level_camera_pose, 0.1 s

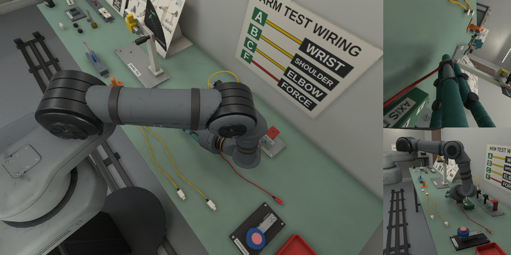R -24 660 392, -65 45 61, -75 -44 -48, 15. Base. Camera 706, 1 87 49, 100 -1 0
R494665348435545561425456452015 B500500500

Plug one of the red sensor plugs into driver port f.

R495663347435549558424462447000
